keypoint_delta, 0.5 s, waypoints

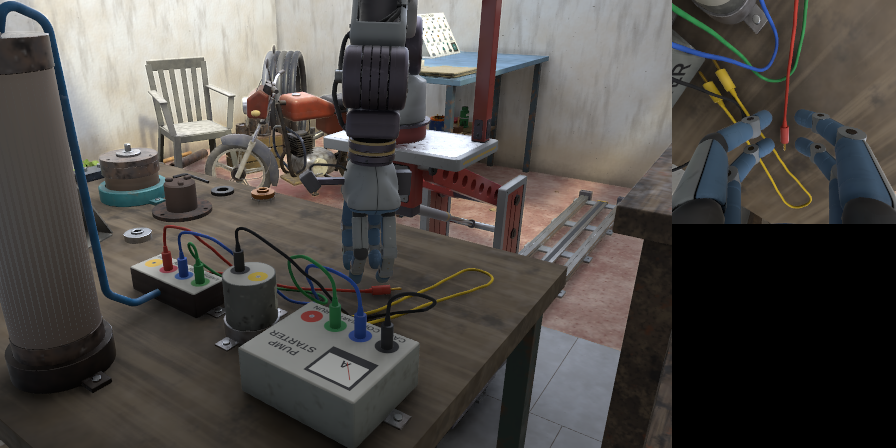R 37 349 706, -4 100 -1, -15 1 99, 24, tips 19 -20 146, 18 20 146, -18 20 146, -18 -20 146. Camera 395, 0 38 93, 100 1 0

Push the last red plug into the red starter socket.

R501514502501499494500499502t500501500i500500500m500500500r500500500
